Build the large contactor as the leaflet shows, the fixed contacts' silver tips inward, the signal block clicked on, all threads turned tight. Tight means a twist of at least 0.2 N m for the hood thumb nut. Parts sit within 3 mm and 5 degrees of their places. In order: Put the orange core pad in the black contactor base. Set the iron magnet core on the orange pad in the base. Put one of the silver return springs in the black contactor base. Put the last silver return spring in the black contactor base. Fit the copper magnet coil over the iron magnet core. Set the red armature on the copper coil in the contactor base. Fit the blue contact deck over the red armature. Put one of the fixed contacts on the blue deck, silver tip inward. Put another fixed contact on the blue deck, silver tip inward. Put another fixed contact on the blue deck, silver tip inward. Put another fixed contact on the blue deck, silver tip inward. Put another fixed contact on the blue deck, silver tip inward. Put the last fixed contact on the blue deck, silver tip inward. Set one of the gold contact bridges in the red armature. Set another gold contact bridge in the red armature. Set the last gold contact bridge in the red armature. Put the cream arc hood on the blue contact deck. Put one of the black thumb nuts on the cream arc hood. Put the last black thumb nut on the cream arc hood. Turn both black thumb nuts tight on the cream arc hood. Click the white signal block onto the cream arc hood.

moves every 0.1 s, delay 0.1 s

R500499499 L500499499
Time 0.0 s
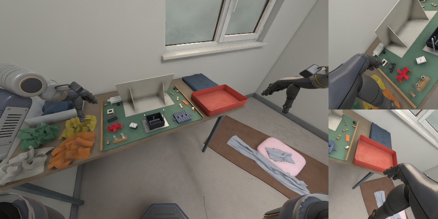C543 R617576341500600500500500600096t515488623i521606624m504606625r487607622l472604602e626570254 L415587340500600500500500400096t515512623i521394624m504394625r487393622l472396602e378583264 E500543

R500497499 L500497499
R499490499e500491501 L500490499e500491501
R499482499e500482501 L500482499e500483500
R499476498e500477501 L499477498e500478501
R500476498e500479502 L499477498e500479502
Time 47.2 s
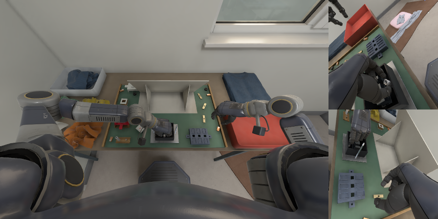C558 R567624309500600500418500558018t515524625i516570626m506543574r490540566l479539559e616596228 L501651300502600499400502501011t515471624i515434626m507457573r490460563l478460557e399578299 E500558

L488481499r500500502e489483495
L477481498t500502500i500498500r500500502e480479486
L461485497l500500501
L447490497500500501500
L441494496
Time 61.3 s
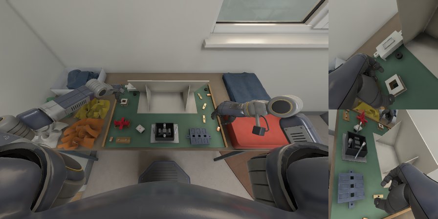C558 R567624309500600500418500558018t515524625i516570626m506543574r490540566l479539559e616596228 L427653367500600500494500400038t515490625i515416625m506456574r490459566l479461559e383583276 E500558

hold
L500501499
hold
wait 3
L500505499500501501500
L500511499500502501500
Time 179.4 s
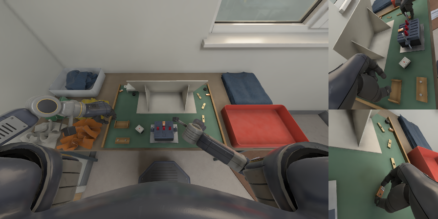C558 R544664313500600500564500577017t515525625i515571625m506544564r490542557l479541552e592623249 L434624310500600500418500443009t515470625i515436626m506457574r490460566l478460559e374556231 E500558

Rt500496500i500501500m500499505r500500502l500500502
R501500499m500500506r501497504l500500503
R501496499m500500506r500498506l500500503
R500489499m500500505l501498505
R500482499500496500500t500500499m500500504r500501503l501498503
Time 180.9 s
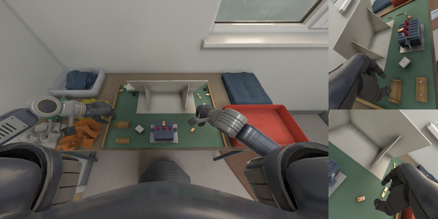C558 R544628313500600500491500600021t515521624i515572625m507543574r490540566l479539560e612604252 L434624310500600500418500443009t515470625i515436626m506457574r490460566l478460559e374556231 E500558

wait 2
R500500499
hold
R501504499500498500500t500504500i500496500
R501512498500493500500
R501521499500488500500i500496500
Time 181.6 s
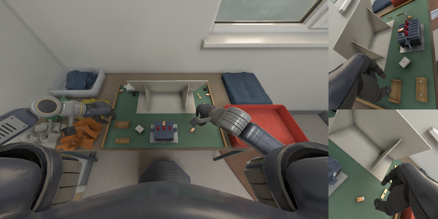C558 R545629313500600500487500599019t515523624i515570625m507543574r490540566l479539560e614603248 L434624310500600500418500443009t515470625i515436626m506457574r490460566l478460559e374556231 E500558

R501530499500484500500t500503500i500497500
R501537499500481501500i500497500m500500499r500500499l500500499
R501541499500479501500i500499500m499500500r500501500l500501500 L501500499
R501538499500480500500t500502500i500497500r500500499l500500499
R500532499500483500500t500506499i500493499m500500497r500500498l500500498
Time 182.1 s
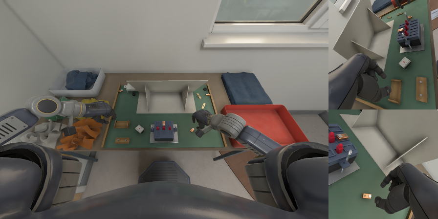C558 R545648313500600500454501589013t515527624i515566625m506543574r490540566l479539559e619594241 L434624310500600500418500443009t515470625i515436626m506457574r490460566l478460559e374556232 E500558

R500523499500488501500t500501500i500498500m501500500r500499500l500499500
R501515499501494501500i500502500m500500501r500500501l500500501
R501508499501498500500t500497501
hold
Ri499501500
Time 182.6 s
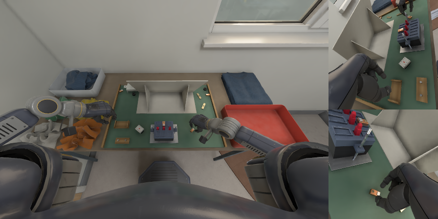C558 R545658313500600500441500581012t515528624i516565625m506543574r490540566l478539559e620591243 L434624310500600500418500443009t515470625i515436626m506457574r490460566l478460559e374556231 E500558

R500499499
hold
R499503499500497500500
R499508500500491501500
R500511500500491501500
R500512500500496500500
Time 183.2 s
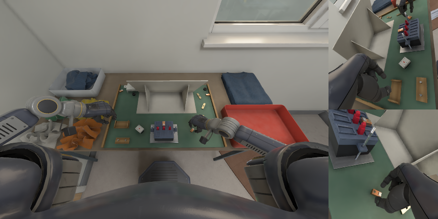C558 R545660313500600500435500576013t515527625i515566625m506543574r490540566l478539560e622588248 L434624310500600500418500443009t515470625i515436626m506457574r490460566l478460559e374556232 E500558

R499511499500499500500
R500508499
R500504499
hold
R501500499
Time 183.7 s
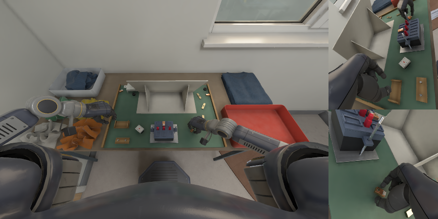C558 R544665313500600500433500574013t515527625i515566625m506543574r490540566l478539560e621590248 L434624310500600500418500443009t515470625i515436626m506457574r490460566l478460559e374556231 E500558

Rt500505500i500497500
Rt500506500i500496500
Rt500506500i500496500
Rt500505500i501495500
Rt500505500i501496500
Rt500505500i501495500
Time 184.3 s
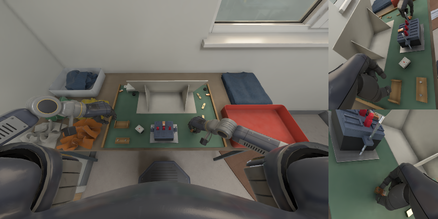C558 R544665313500600500433500575004t515533625i516561625m506543574r490540566l478539560e621589248 L434624310500600500418500443009t515470625i515436626m506457574r490460566l478460559e374556231 E500558

Rt500502499i500499499
Rt500506498i500494498m500500499r500500499l500500499
R500499499t501508497i501493497m500500497r500500497l501500497
R500494499500499500500
R500487499500497500500i501493498m500500497r500500497
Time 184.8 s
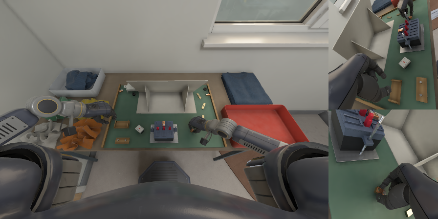C558 R544664313500600500433500574002t515535624i516560625m506544573r490540564l479539558e622588249 L434624310500600500418500443009t515470625i515436626m506457574r490460566l478460559e374556231 E500558

R499476499500493500500m500500497r500500497l501500498
R497466499500489500500t500507498m500500497l500500498
R492457497500485500500m500500497r500500497l500500498
R486451494500482500500m500500497r500500497l500501498
R477453490500481500500e496445531 Le500500499
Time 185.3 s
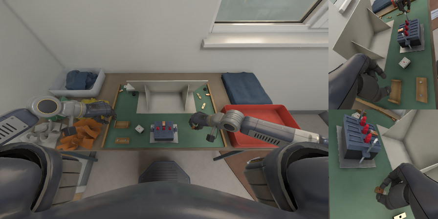C558 R542647312500600500420500560002t515535624i516560625m506544568r490540560l479539555e625563262 L434624310500600500418500443009t515470625i515436626m506457574r490460566l478460559e373556231 E500558

R468460487500481500500m500500497r500501498l500501498e491463531
R460471484500481501500e486483535
R454483481500481501500e482497542
R452498481500481500500m500501499r499501499l500501499e473509551
R454510482500482500500e470519550
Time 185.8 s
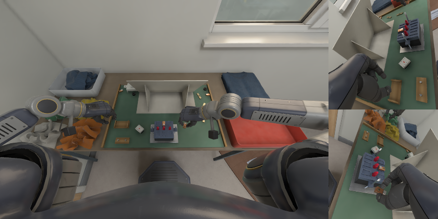C558 R521630304500600500403500526002t515535624i516560625m506544565r490541558l479540552e616554284 L434624310500600500418500443009t515470625i515436626m506457574r490460566l478460559e374556231 E500558

R468520487500485500500e474520537
R484526492500488500500
R494522496500493501500
R499514498
R502507499
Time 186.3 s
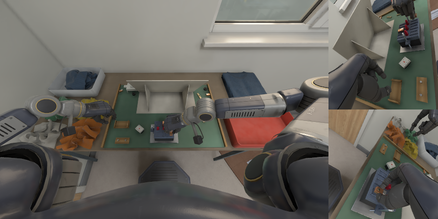C558 R509641299500600500400500504002t515535624i516560625m506545565r490541557l478541552e608563295 L434623310500600500418500443009t515470625i515436626m506457574r490460566l478460559e374556231 E500558

R501502500500500500500
R500500499
hold
hold
R501501499501500502500
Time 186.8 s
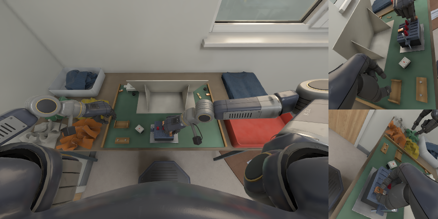C558 R509642300500600500400500504002t515535624i516560625m506545565r490541557l478541552e608564295 L434623310500600500418500443009t515470625i515436626m506457574r490460566l478460559e374556231 E500558

R501503500501500504500
R500504501
R500504501
R499503501
R499502501
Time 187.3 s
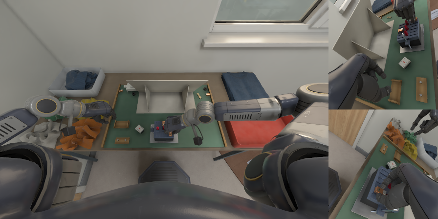C558 R509644300497600500400497504002t515535624i516560625m506545565r490541557l478541552e609566294 L434623310500600500418500443009t515470625i515436626m506457574r490460566l478460559e374556231 E500558

R499502499
R500502498
hold
R501501499
hold
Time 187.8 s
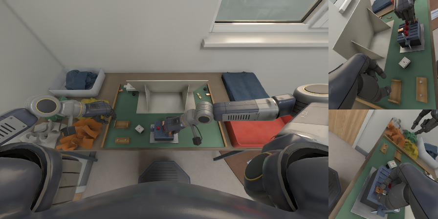C558 R508645301497600501400496504002t515535624i516560625m506545565r490541557l478541552e608567294 L434623310500600500418500443009t515470625i515436626m506457574r490460566l478460559e374556231 E500558

hold
Rt501505499i501495499r500501500
Rt500502500i500498500
Rt500499500i500501500r500499500
Rt500498500i500502500r500499500
Rt500496500i500503500
hold
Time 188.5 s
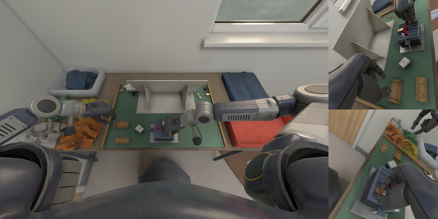C558 R508645301497600501400497504004t515534624i516562626m506545565r490541557l478541552e608567294 L434623310500600500418500443009t515470625i515436626m506457574r490460566l478460559e374556231 E500558

Rt500497500i499502500
hold
R501500499t500497500i499500499
hold
R501498499i500499500 L500499501500499500500t500501500i500499500
R500491499 L498499510500495500500
R500483499m500500502r500500502l500499501 L496499521500491500500e498494519
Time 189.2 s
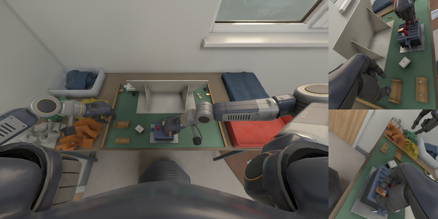C558 R509644301497600500400497504009t514530624i515564625m506545565r490541557l478541552e609566294 L434623311500600500419500442009t515471625i515435626m506457574r490460566l478460559e374556233 E500558

R503475500500503500500i500501500m500501504 L494500533500487500500e497490528
R508468500500507500500m500499507r500499506l501498505 L491500543500482500500e499488537
R522464503500511500500m500500504l500500504 L490500550500479500500e501486543
R536464505500513499500r500500503l500499503 L490500553501478501500e504485545
R547471506500513499500i500499500m500500502r500500502l500500502 L490501554501478501500e507487546
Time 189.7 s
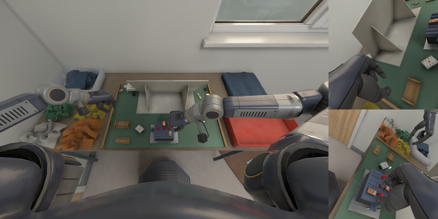C558 R516629302497600501401497517010t514530624i515565625m506544570r490540563l478540556e618553282 L429624333500600499441499419010t515471625i515435626m506457574r490460566l478460559e374549252 E500558

R553480506499513499500m500500502r500500502 L489503554501477500500e510491546
R556488507499514499500m500500502l501500502 L488505555501477500500e514494548
R557494508499514499500m500500502r500500502 L488508555500477501500e516498547
R557498509499513499500 L488512554500477501500e519505547
R555501509500513499500l500500501 L488516553501477500500e521510544
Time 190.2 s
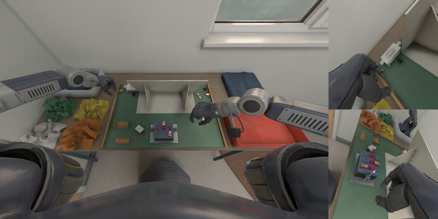C558 R545620306499600500409499542009t514530624i515564625m506544573r490540566l479539559e627550245 L423627364500600499480499402010t515471625i515435626m506457574r490460566l478460559e381548278 E500558

R548504507500511499500m500499501 L489521551501477500500
R538506505499509499500 L489526547501477501500
R524507503499506499500 L490536540501477501500
R512507501500503499500 L492542533501477501500e533531535
R504504500 L494542521500480501500e531529528
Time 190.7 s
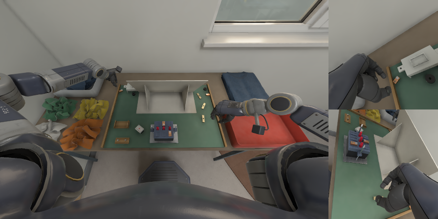C558 R566623309500600500417500556009t514530624i515564625m506543574r490540566l478539559e626554232 L417642390501600500523500403010t515471625i515435626m506457574r490460566l478460559e396561300 E500558

R501501499500501500500 L496535510500485501500e524524518
L497526502501490501500e515516509
L499516499501495500500
L499507498500498500500
hold
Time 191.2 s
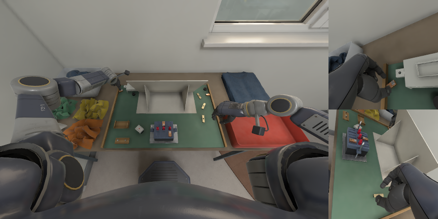C558 R566624309500600500418500557009t514530624i515564625m506543574r490540566l478539559e626554231 L416657395500600500543500410010t515471625i515435626m506457574r490460566l478460559e403569305 E500558

hold
hold
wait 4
L499505499500499500500t500499500i499501500
L499510499500497500500
L501513499i500501500
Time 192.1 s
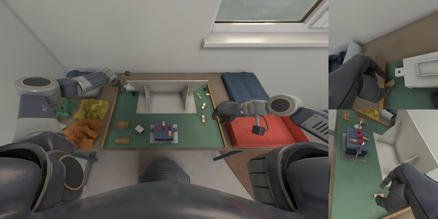C558 R566624309500600500418500557009t514530624i515564625m506543574r490540566l478539559e626554231 L416659395500600500544500410010t515471625i515435626m506457574r490460566l478460559e405571305 E500558

L500512499
L500509499
L500506499t500495500i500506500
Lt500494500
Lt500494500i501507500
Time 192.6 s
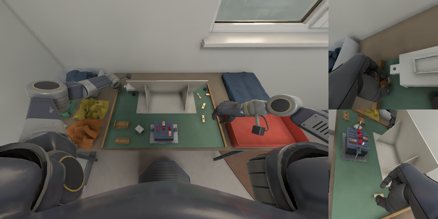C558 R566624309500600500418500557009t514530624i515564625m506543574r490540566l478539559e626554231 L416664395500600500545500411006t515468625i515438626m506457574r490460566l478460559e406574305 E500558

Lt500494500i501506500
Lt500496498i501507498
Lt501492497i502510496m501500497r500500497l501500498
R500499501t501498500i500502500 L500499499
R503499511499503500500 L499493499t501488497i501510497m500500497r500500497l501500497
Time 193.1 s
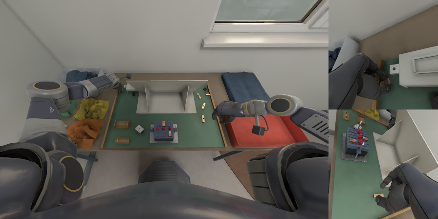C558 R566624310500600500418500557009t514530624i515564625m506543574r490540566l478539559e626554232 L416664395500600500545500411002t515467625i516442626m506457572r490460564l479460558e406574305 E500558

R506500522498507501500e503497521 L499484498500501500500t501489498m500500497r500500497
R509500535498511502500t500499500e502498531 L497475494500507500500m500500497l500500498
R511500545498514503500e501499536 L496467487500513500500e475475484
R512500551498516503500e500500541 L498458477500520500500m500500497r500499497l500500498e466466476
R513501555498517503500e497502543 L505453467500525500500e465462466
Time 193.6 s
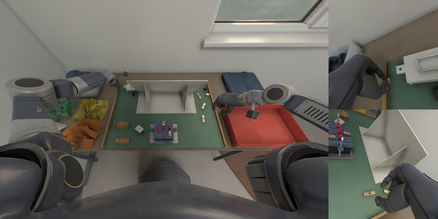C558 R571624327496600496430500572012t515528624i515566625m506543574r490540566l478539559e627553248 L415652391500600500532500405002t515466625i516442626m507456568r490460561l479460555e395562298 E500558

R513504556498517503500e494505544 L515459457500526499500m500500497l500499498e468467463
R514507556498517504500e492507543 L524470451500527499500e475475465
R514510555498517504500e489510542 L531481449500527500500t502490497m500499498r500499499l500499498e481482469
R514514555498518504500e487513541 L536491448499527500500e486488474
R514521553499518504500e484517539 L540497449499528499500e490494480
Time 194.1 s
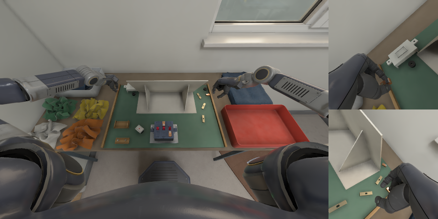C558 R578628359486599493457500590012t515528624i515566625m506543574r490540566l478539559e622558272 L426635367499600501483500402002t515466625i516442626m507456565r490459558l478459553e382549280 E500558

R513527549500517504500e482522536 L542499451499528499500e493496485
R511536541500517503500 L544500454499528499500e496499492
R509543533500517503500 L547501456500529499500e499503499
R506543521500515503500 L551501459500529500500
R504538509500512503500 L553501462499528500500
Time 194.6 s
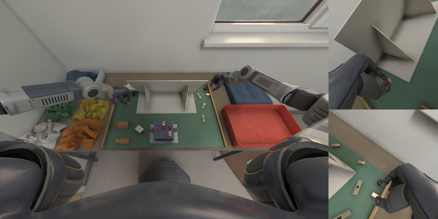C558 R584647383477597497488500599012t515528624i515566625m506543574r490540566l478539559e613571287 L450635341499600501434500424002t515466625i516442626m507455564r490458558l478459552e381548277 E500558

R502527502501508502500 L554501465499527499500e511512523
R501516499 L555501468500527499500e516513529
R500507498 L556502471500527500500e523514536
R499502499500501500500 L557502473499527500500e528515539
R500499499 L558503475500526499500e533519539
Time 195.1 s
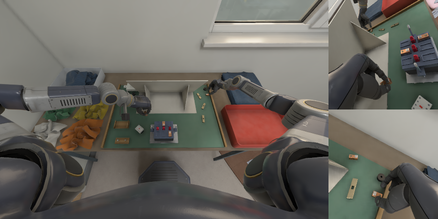C558 R584658384474597499498500600012t515528624i515566625m506543574r490540566l478539559e611577288 L481636324499600500405499468002t515466625i516442626m507455564r490458558l478459552e391554294 E500558

L557505477500525499500e539521538
L548506481500521500500e538518532
L536508486500517500500e533518523
L520510492500510499500
L506511497
